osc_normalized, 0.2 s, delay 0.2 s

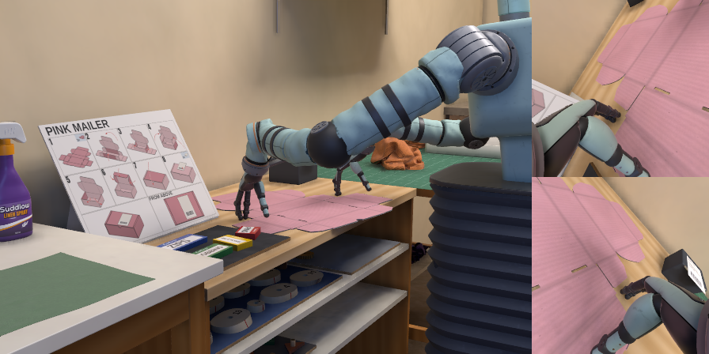R 499 -191 783, -24 1 -97, 97 -3 -24, 81, tips 13 -10 103, 18 88 104, 3 89 104. L 577 193 783, -23 9 -97, -90 35 24, 81, tips 12 10 103, 18 -88 105, 3 -88 105. Base. Camera -341 1596 1196, 52 -83 -19, -85 -53 0

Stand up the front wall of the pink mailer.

[-0.014, 0.024, 0.008, 0.000, 0.000, 0.000, -1.00, 0.000, 0.000, 0.000, 0.000, 0.000, 0.000, 0.000, 0.000, 0.000, -0.020, -0.013, 0.006, 0.000, 0.000, 0.000, -1.00, 0.000, 0.000, 0.000, 0.000, 0.000, 0.000, 0.005, -0.006, 0.000, 0.000, 0.000, 0.000]
